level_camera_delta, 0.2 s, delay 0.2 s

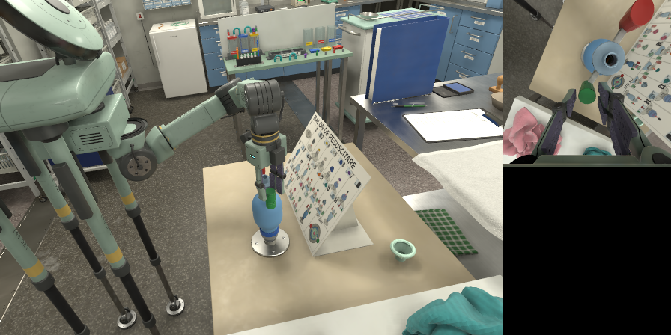R -2 499 621, 0 100 0, 76 0 65, 37. Base. Camera 767, -5 57 82, 100 10 0

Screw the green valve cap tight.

R500499501500403500500
